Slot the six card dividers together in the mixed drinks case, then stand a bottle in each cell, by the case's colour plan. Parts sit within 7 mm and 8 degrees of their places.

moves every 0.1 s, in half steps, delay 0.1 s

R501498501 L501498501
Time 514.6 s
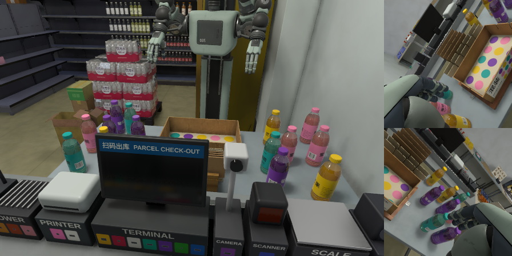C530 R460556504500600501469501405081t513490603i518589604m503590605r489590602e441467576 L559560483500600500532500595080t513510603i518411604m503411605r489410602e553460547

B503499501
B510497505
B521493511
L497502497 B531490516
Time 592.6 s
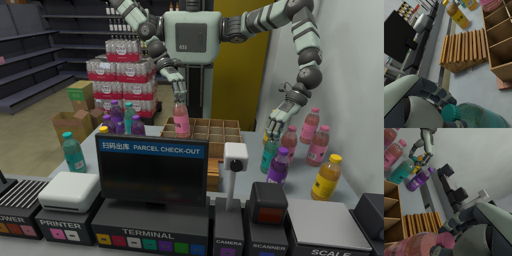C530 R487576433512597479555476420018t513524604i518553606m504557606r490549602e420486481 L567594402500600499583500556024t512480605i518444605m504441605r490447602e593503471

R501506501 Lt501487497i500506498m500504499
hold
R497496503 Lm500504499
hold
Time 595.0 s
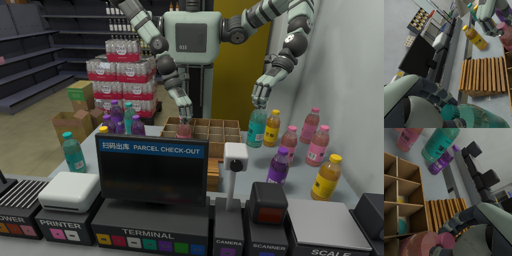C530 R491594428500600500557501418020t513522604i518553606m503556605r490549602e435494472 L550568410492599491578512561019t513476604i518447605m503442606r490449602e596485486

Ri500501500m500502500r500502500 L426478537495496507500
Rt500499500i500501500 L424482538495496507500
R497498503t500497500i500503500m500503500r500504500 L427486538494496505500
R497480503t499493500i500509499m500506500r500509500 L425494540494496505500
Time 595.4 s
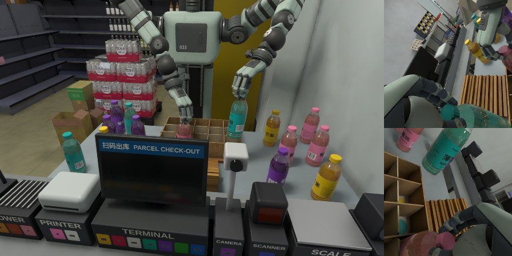C530 R491594428500600501557501418023t514521604i518555606m503558605r490551602e435494472 L534565418488599488576517563019t513476604i518447605m503442606r490449603e593481486

R496456504t499492500i500511499r500510500 L427500538494496505500
R480436505500498500500t499495500i500508499m500503500r500510500 L434506534494496505500
R459430505500496500500t500499500i500502500 L441508533493494507500
R427456509500492500500t500501500e427478533 L450508528494494508500
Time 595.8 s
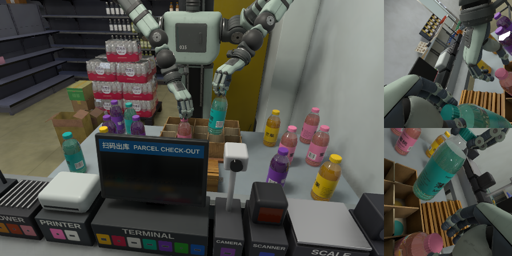C530 R489584428500600501557501418038t513514604i518565605m503564605r490562602e430486478 L520566424485597483573522565019t513476604i518447605m503442606r490449603e587480483

R402488510500490500500 L459510523495496507500
R390506509500488500500 L471508515496498504500
R389508511500488500500 L480506510497498503500
R389506511500488500500
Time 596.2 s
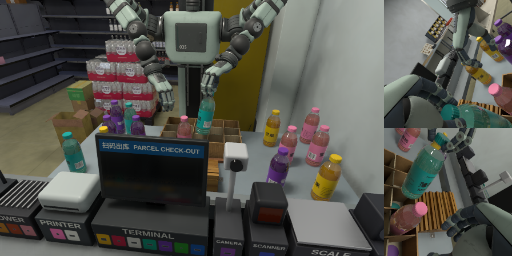C530 R472581429500600501562501422036t513515604i518564605m503564605r490564602e416486483 L512568428482596480570527566019t513476604i518447605m503442606r490449603e584480480

R395506511500488500500 Lt500484495i499507498m501510496
R417504509500490500500 L501494504
R440502508500494500500
R469500504
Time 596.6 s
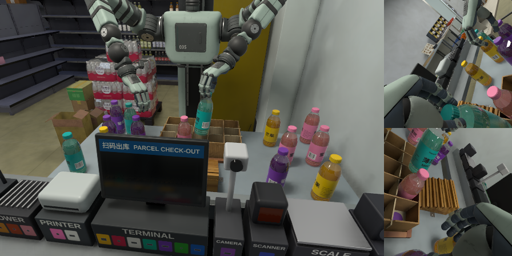C530 R451583431500600501569500427036t513515604i518564605m503564605r490564602e401488492 L511569429482596480569527567019t513476604i518447605m503442606r490449603e583481479

Lr500503499
hold
hold
hold
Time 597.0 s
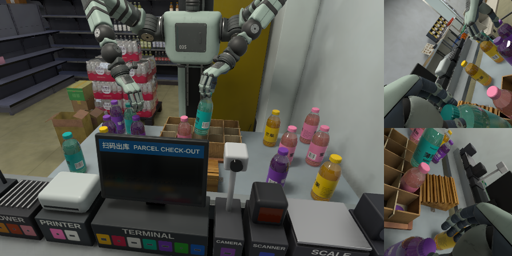C530 R447583432500600501570500428036t513515604i518564605m503564605r490564602e399489493 L511569429482596480569527567019t513476604i518447605m503442606r489450602e584481479

hold
hold
hold
L501496504497500500500
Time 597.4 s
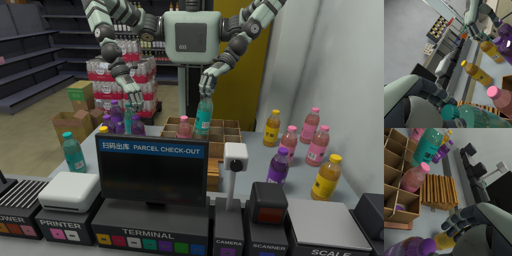C530 R447583432500600501569500428036t513515604i518564605m503564605r490564602e399489493 L511569429482596480569527567019t513476604i518447605m503442606r489450602e584481479

R501498501
hold
hold
R500512503 L498502504
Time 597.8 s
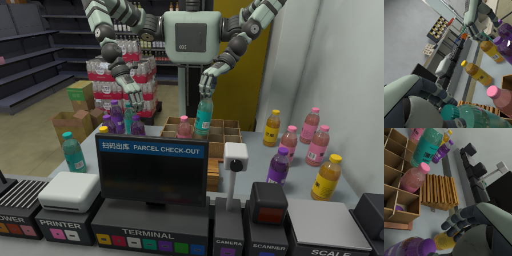C530 R447583431500600501569500428036t513515604i518564605m503564605r490564602e399489493 L511569429482596479569528566019t513476604i518447605m503442606r489450602e584481479

R501528501500498500500t500502500i500499500m500498500r500498500 L497508505
R500542500t500505500i500496500m500495500r500495500 L494512505
R500546500i500496500m500495500r500495500e498534477 L494512505
R500538503499500501500t500504500i500496500m500495500r500494500e500530482 L495512507
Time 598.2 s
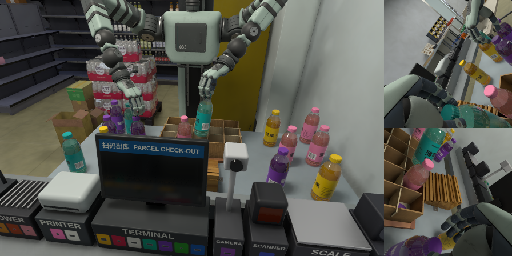C530 R447590431500600501570501429031t513518604i518562605m503561605r490561602e399494489 L510572429482596479569528566019t513476604i518447605m503442606r489450602e583483476

R500524503t500504500i500496500m500495500r500494500e502520487 L495512510
R501510504i500496500m500495500r500494500e503510492 L501506510
Rt500504500i500496500m500500499r500494500e503504495 L505500509
Rt500499500i500496500m500501500r500494500 L508500509
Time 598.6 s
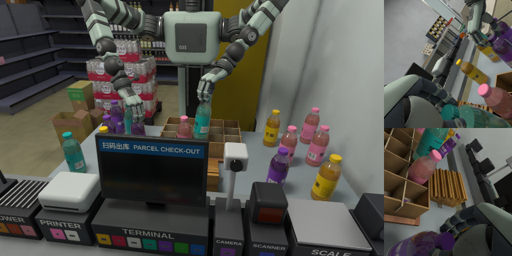C530 R447594431500600500570500429023t513521604i518557605m503557606r490554602e399496488 L510575430482596479569528566019t513476604i518447605m503442606r489450602e583484475

Ri500496500r500494500 L507504507
R500500503t500503500i500499500m500498500r500500499 L504508504t499484495m501510495
Rt500510498i499496499m500497499r500502500 L499512501
Rt501513497i499495498m500496499 L497508500
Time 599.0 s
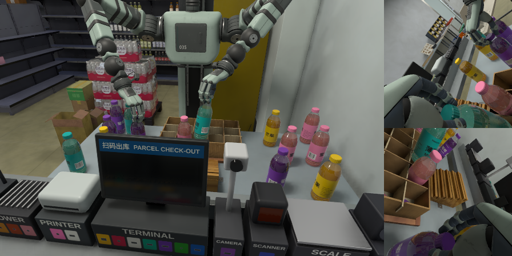C530 R447594431500600500570500429022t513521605i518555605m503558605r490549602e399496488 L511577431482596479569528566019t513476604i518447605m504443606r489450602e583486474

hold
Rt500511497i500493498m500495499r500499500 Li500506499r501501499
hold
L501496501500500500500
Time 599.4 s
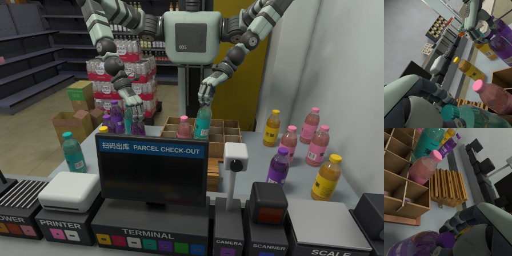C530 R447594431500600500570500429019t513524604i518554605m503557605r490551602e399496488 L511578431482596479569528566019t512476604i518447605m504443605r490450602e583487473

R499492501 L496500498504500496500
R499482501 L491506492509500492500
R501468501499502499500t500512497m501495498 L482512486515500487500
R505454503t501514496i500493498m501494498 L478516482519500483500
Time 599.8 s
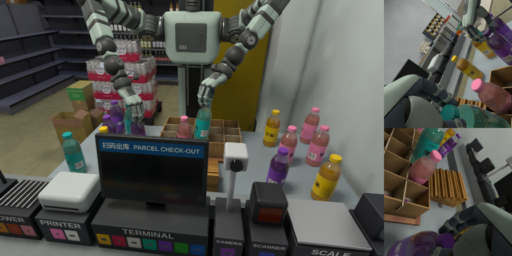C530 R446593431499600501570501429019t513524604i518554605m503557606r490550602e399494489 L509580430486598484571522568019t512476604i518447605m504442605r490450602e576485472

R508438503495502497500t501515496i499492498 L478518482522498480500
R510432505495504497500t501516495i499491497m500493497 L480522483521498481500
R515428505493506495500t501516495i499490497m500492497r500499500 L488532489513500488500
R522430507492506494500e493478528 L495540497e483536472
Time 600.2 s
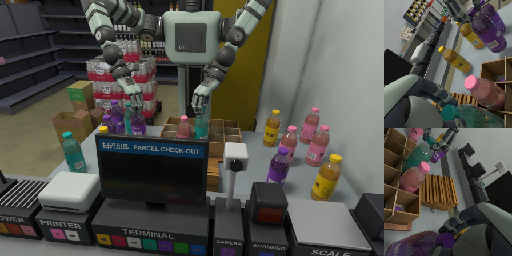C530 R448581432502600498568497427019t513524604i517554605m503557606r490550602e398487495 L505585426499600499572501570019t512476604i518448605m504443605r490450602e563485467

R534434508491508492500e494482524 L501538501
R541444509489508491500e503482516 L504528502t500488497i499504499m500508497r500501500
R549456510488508492500e511484503 L503514503t500496499i500501499m500503499
R553470512488508492500e516490494 L501504504t500501500i500499500m500499500r500499500
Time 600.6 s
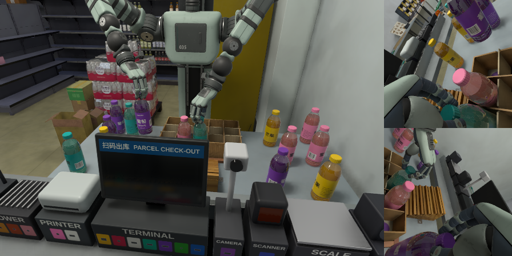C530 R455570432507599490563488424019t513524604i518554605m503557606r490549602e398483500 L505593425499600500572500569019t512477605i518448605m504443605r490450602e563490464

R553486512488508492500
R551496509489508491500 Li500499500m500498500r500498500
R544502507491508492500 Lt500500499i500498500r500498500
R535506506491508492500 L501496501t500502500i500496500m500497500r500496500
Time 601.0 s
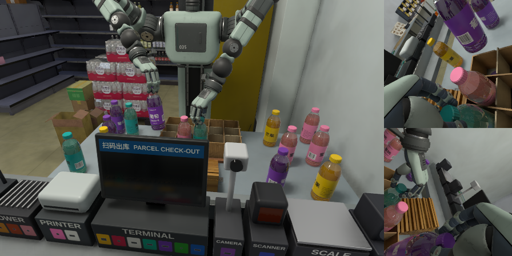C530 R465568434511598483558479421019t513524604i518554605m503557606r490549602e401482497 L505593426499600500572500569022t512479605i518447605m504441605r490449602e563490464

R525508507493504495500 L501478501t500506500i500491500m500494500r500491500
R517506507495502497500 L503454500500498500500t500507500i500492500m500494500r500489500
L520436490500494500500m500497500
L544436477500488500500t500502500
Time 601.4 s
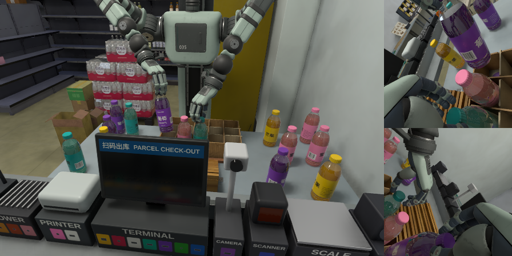C530 R471570434514596477554473420019t513524604i518554605m503557606r490549602e404484493 L505587425499600500571500570036t512485605i518438605m504435605r490439602e565485467

L570458462500482500500t500499500m499501500
L589486450500478500500i499499500
L597500443500474500500
L598502442500474500500
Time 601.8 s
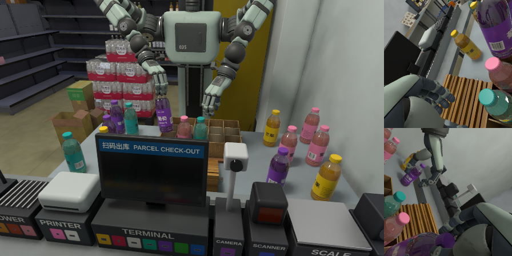C530 R471570435514596477554473420019t512524604i518554605m503557606r490549602e404484493 L521580416499600500561500579036t512485604i518437605m503436605r490437602e574483472

L595502445499474499500
L598502445499474499500
L597502443500474500500
L597500443500474500500
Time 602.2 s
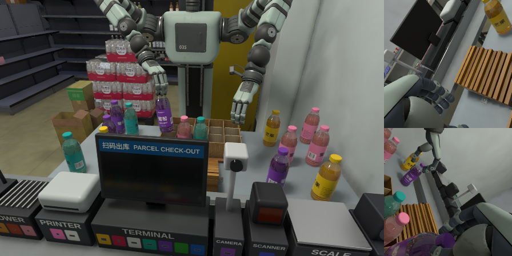C530 R471570434514596477554473420019t512524604i518554605m503557606r490549602e404484493 L539581405500600500547500588036t512485604i517436605m503436605r490437602e579486472

L598500442500472500500
L598502442499472499500e516534488
L595502445499474499500e514536485
L594500446500474500500e505536482
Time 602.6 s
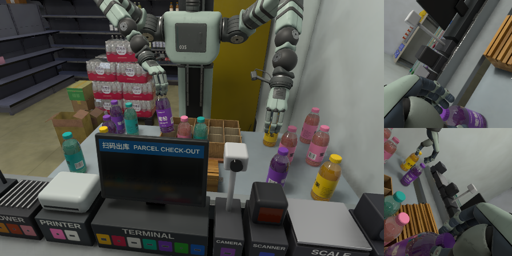C530 R471570434514596477554473420019t512524604i518554605m503557606r490549602e404484493 L562582391500600500526500596036t512485604i517436605m503436605r490437602e585493471

L597500443500474500500e498542477
L595500442499474499500e496550474
L597500443499474499500
L592500444499474499500
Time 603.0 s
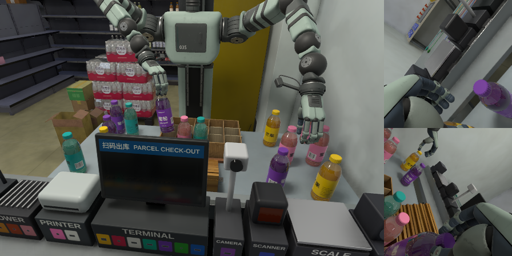C530 R471570434514596477554473420019t512524604i518554605m503557606r490549602e404484493 L583583378500600500508500600036t512485604i517436605m503436605r490437602e585502466

L575500455499478499500
L553498469499484499500
L528496486
hold
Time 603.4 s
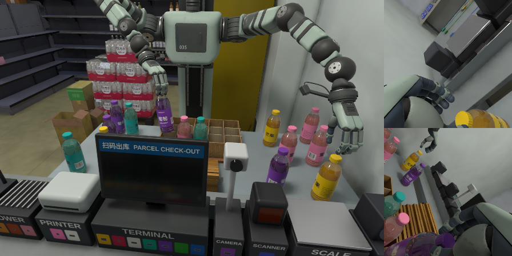C530 R471570434514596477554473420019t512524604i518554605m503557606r490549602e404484493 L597583370500600501494499600036t512485604i517436605m503436605r490437602e582511462

hold
hold
hold
hold
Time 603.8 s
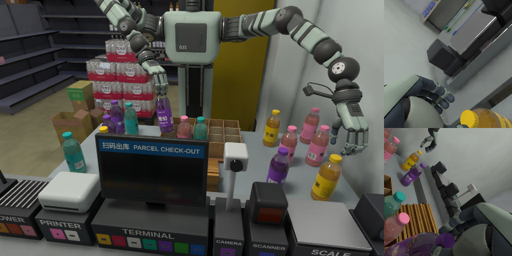C530 R471570435514596477554473420019t512524604i518554605m503557606r490549602e404484493 L598583369500600500494500600036t512485604i517436605m503436605r490437602e582513461

hold
L498496504
hold
L498496504
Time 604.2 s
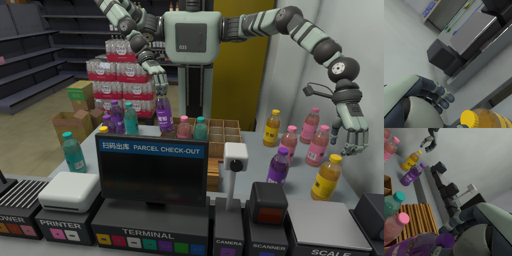C530 R471570434514596477554473420019t512524604i518554605m503557606r490549602e404484493 L598583369501600500494500600036t512485604i517436605m503436605r490437602e582512461

hold
hold
R500502503 L497510505
R503508503 L497526505499500501500t500498500i500501500m500502500r500501500
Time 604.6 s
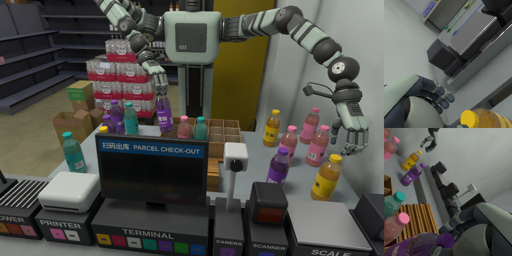C530 R471570434514596477554473420019t512524604i518554605m503557606r490549602e404484493 L598583369501600500494500600036t512485604i517436605m503436605r490437602e582512461

R504512504 L498542504t500495500i500505500m500505500r500504500
R504512504 L500546503
R504510504 L498536504t500495500i500504500m500505500r499504500
R501510504 L497524505t500496500i500504500m500505500r499504500
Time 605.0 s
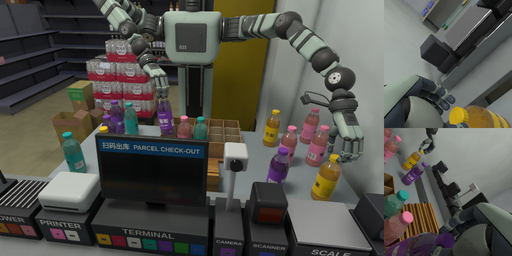C530 R472573435514596477554473420019t512524604i518554605m503557606r490549602e404486491 L598592369500600500494500600028t512481604i517441605m503440605r490440602e582519460

R495506507 L498508504t500496500i500504500m500505500r500504500
R488502508 Lt500496500i500504500m501500500r500504500
R485500508 Lt500501500i500504500m500499500r500504500
R485502508 Lt500501500i500505500r500504500
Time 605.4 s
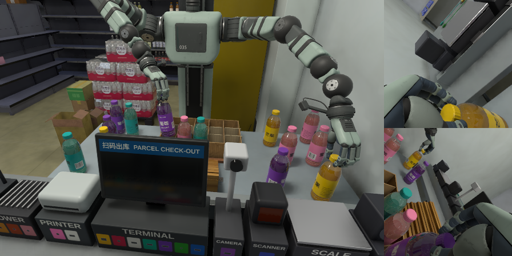C530 R471575435514596477554473420019t512524604i518554605m503557606r490549602e404487490 L598594369500600500494500600022t513478605i517444605m503443605r489444602e582520460

R494510505 Lt500497499i500501499m500502499r500504500
R501516501 Lt501490498i500504499m500503499
R504510502 Lt501489497i500504498m500503499
Lt501489497i500506498m500504499
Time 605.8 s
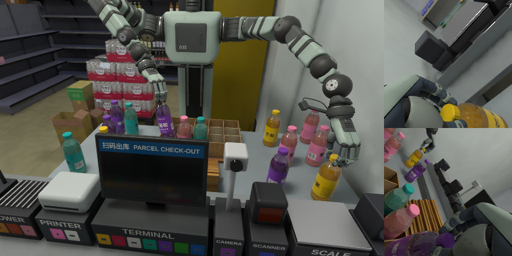C530 R470578436514596477554473420019t512524604i518554605m503557606r490549602e402490490 L598594369500600500494500600021t513478604i517446605m503443605r489449602e582520460

Lt501488497i500507498m500504499
hold
R499496501 L500494503
R503500497504500502500t502516495i500491497m501491496 L498486504
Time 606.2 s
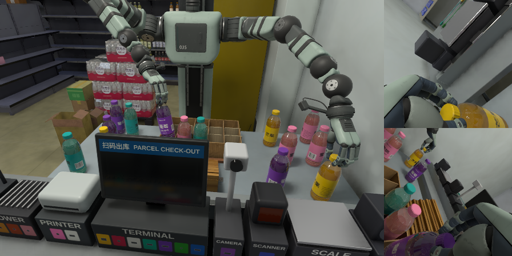C530 R470579436514596477554473420019t512524604i518554605m503557606r490549602e403490489 L598594370500600500494500600019t513477604i518447605m503443605r489449602e582520460

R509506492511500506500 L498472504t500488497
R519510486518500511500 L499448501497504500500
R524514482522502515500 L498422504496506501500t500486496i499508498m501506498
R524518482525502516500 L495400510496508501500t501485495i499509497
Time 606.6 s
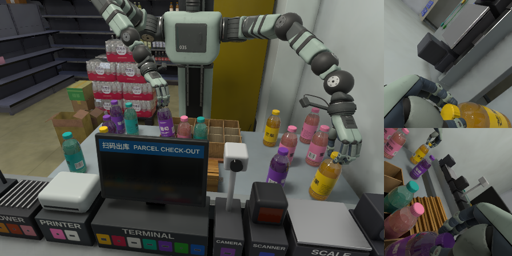C530 R473581433508599487556485418018t513524604i518553605m503557605r490549602e413487484 L598588369500600499495501600019t513476604i518446605m503443605r489449602e583513462

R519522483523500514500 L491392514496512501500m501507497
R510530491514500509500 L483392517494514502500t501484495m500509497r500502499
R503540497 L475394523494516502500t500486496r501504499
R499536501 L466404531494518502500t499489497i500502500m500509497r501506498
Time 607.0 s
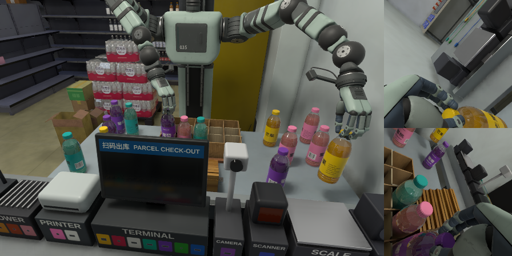C530 R476588430499600501556501417018t513524604i518553605m503557605r490549602e422489478 L596568371498600496504505600009t515470603i517453603m503444605r489448602e586499468

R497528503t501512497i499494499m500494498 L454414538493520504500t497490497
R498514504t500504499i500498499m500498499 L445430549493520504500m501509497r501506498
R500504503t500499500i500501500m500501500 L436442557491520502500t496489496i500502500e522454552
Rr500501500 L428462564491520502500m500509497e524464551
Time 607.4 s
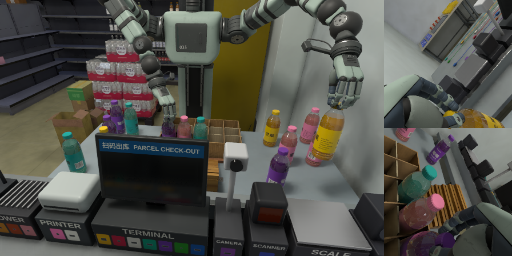C530 R477594430500600500556500417020t513523605i518554605m503557605r490549602e423492476 L586552380494599491518510598009t515471604i517454603m503445605r489449602e590486479

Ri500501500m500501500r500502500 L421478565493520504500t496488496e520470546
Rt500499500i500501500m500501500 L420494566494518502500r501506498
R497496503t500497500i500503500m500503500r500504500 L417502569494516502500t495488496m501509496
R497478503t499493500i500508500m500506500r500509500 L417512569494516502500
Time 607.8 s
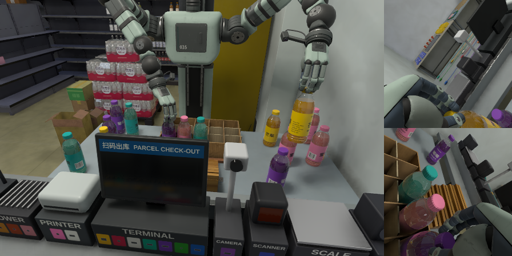C530 R477594430499600500556500417023t514521605i518556605m503559605r490551602e423492476 L570550393491599487531515594008t515471604i517454604m503445606r489450602e595480489

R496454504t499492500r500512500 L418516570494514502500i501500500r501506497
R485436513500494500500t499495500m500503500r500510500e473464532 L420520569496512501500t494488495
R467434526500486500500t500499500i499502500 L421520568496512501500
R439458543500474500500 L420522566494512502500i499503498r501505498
